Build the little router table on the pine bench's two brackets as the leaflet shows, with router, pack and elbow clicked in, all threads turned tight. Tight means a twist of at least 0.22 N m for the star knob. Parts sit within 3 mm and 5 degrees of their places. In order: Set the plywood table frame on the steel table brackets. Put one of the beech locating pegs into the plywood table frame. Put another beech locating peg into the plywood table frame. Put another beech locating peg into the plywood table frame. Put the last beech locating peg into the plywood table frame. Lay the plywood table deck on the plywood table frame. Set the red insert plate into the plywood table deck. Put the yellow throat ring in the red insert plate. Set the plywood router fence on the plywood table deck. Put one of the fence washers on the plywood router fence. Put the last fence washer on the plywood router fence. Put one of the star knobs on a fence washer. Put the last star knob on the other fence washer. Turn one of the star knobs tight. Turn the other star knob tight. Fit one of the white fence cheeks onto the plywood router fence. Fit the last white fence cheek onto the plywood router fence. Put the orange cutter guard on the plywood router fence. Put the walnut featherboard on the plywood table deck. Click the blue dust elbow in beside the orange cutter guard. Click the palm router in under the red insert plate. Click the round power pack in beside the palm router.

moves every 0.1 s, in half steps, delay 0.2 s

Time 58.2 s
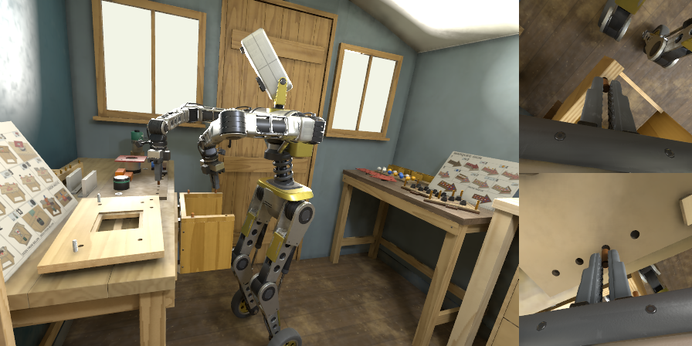C514 R403582504500600500494500600009e414513574 L460591523518596520575500434009e481514452

L500516500e499504504
L500514500e499504504
L500510500e499504502
Le500502500
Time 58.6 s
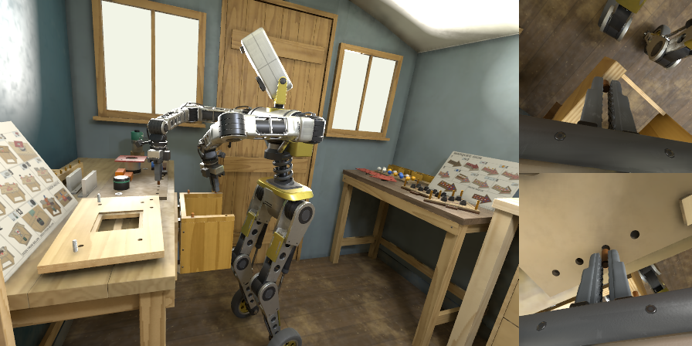C514 R402581504500600500494500600009e414512574 L460595523518596520575500434009e481515453

hold
hold
L500502500500500500518
hold
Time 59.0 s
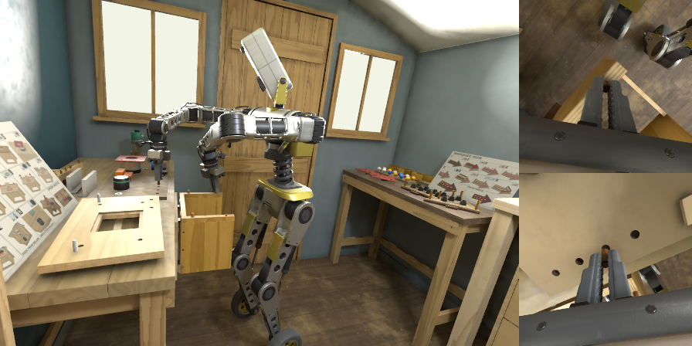C514 R403582504500600500494500600009e414513574 L460595523518596520575500434009e481516453

hold
hold
L501494498
L499474496
